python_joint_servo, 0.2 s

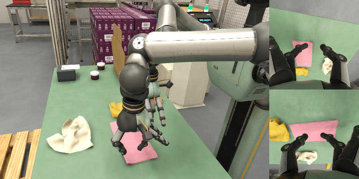R joints 121 -7 -113 76 -71 36 79, 531 84 133, 0 0 -100, -6 100 0, 35, tips 0 -27 145, 23 102 129, 0 26 146, -23 102 129. L joints 123 23 -132 68 -76 38 -47, 644 274 147, -1 0 -100, 100 7 -1, 34, tips 0 27 145, 23 -103 129, 0 -25 146, -23 -103 129. Torso joints 653. Base. Camera 772 689 587, -26 -84 -48, -96 27 4
right.servo_j([2.110, -0.114, -1.964, 1.332, -1.247, 0.621, 1.385])
right.gripper.move(0.035)
right.move_thumb(0.000, -0.027, 0.145)
right.move_index(0.023, 0.102, 0.129)
right.move_middle(0.000, 0.026, 0.146)
right.move_ring(-0.023, 0.102, 0.129)
left.servo_j([2.146, 0.405, -2.308, 1.192, -1.332, 0.663, -0.828])
left.gripper.move(0.034)
left.move_thumb(0.000, 0.027, 0.145)
left.move_index(0.023, -0.103, 0.129)
left.move_middle(0.000, -0.025, 0.146)
left.move_ring(-0.023, -0.103, 0.129)
torso.move(0.653)
base.move(0.000, 0.000, 0.000)

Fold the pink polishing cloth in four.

right.servo_j([2.115, -0.107, -1.953, 1.351, -1.250, 0.615, 1.397])
right.move_thumb(0.000, -0.027, 0.144)
left.servo_j([2.157, 0.418, -2.300, 1.217, -1.335, 0.653, -0.818])
left.move_middle(0.000, -0.026, 0.146)
left.move_ring(-0.023, -0.102, 0.129)
base.move(0.036, 0.000, 0.000)
